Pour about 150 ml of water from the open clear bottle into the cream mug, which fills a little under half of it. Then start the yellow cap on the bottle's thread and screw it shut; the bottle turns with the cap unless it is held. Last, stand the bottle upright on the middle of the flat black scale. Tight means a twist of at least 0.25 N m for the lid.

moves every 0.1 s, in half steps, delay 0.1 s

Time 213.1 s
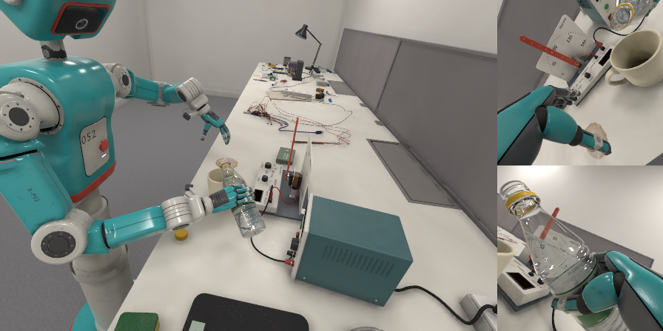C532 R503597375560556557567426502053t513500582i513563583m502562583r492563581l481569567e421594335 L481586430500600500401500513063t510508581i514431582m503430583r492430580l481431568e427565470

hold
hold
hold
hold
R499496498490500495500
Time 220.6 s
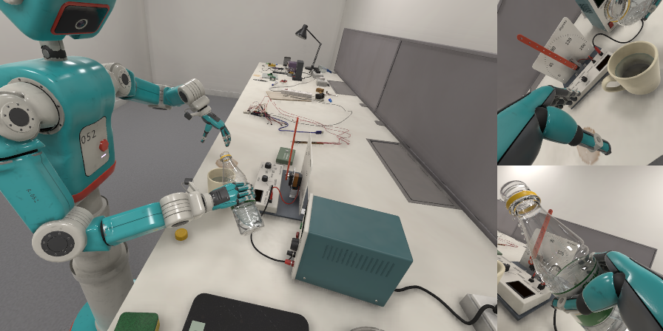C532 R503593374554554565574433495053t513500582i513563582m502562583r492563581l481569567e420594336 L482586426497599490401498512063t510508581i514431582m503430583r492430580l481431568e429567468

R492472488528494519500e507494488 L507498425469500509500
R492476486528494519500 L503496412473504508500
R489480484528494519500 L496496403479508506500
R489484483528494517500 L485498400487510504500
R488488481530494516500 L477500400492514502500
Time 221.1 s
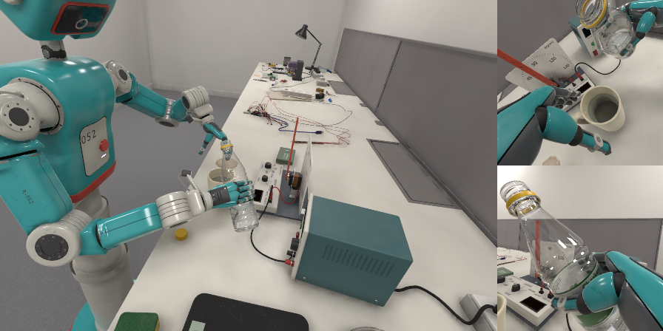C532 R501587371541542581585450483053t513500582i513563582m502562583r492563581l481569567e421593333 L483586403488594467402494516063t510508581i514431582m503430583r492430580l481431568e439576457

R486492481530494518500 L465506402499516502500
R486494479528494519500 L456516409506514505500
R483496478528494519500 L449532419513508509500
R482500476530494518500 L447546432519500513500
R482504476530494518500 L452556450520490513500
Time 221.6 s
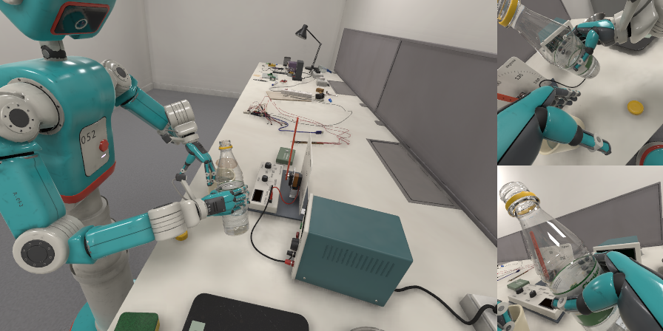C532 R497585366530524592593471477053t513500582i513563582m502562583r492563580l481569567e419593330 L473591380480594473404487526063t510508581i514431582m503430583r492430580l481431568e447582439

R483506478528494519500 L464560463521480508500
R484512480528494519500 L476558469523476500500
R486520479526494517500 L485552469522478489500
R489536484518496511500 L494542466519488480500
R491546492511498507500 L502530464516498477500
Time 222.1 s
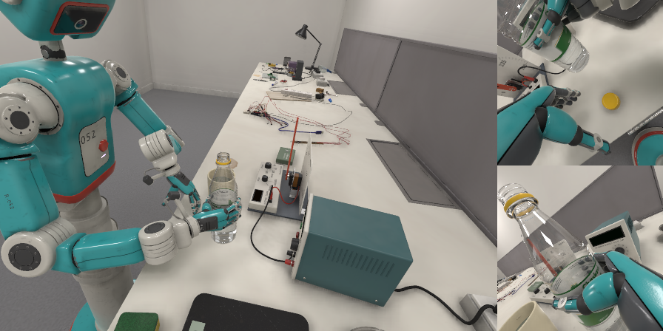C532 R494589360523504597597493477053t512500582i513563582m502562583r492564580l481569567e415594329 L466606370483598489401484506063t510508581i514431582m503430583r492430580l481431568e444588425

R496538499505498503500t503545486i500473497m501482497r500494500 L504518470514506477500
R497524503 L504508478511508482500
R499514502 L502504487507508488500
R499508502i500474498r501493500 L500502492502506493500
hold
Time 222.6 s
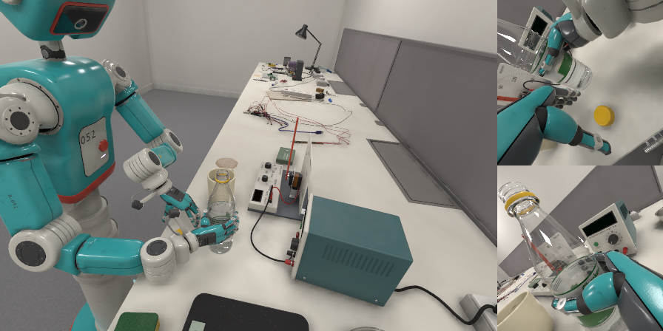C532 R493597359522501598597495478052t513500582i513563582m502562583r491563580l481569567e415595332 L468610363499600500400499510063t510508581i514431582m503430583r492430580l481431568e445587417

hold
L499498502500500500500
hold
hold
hold
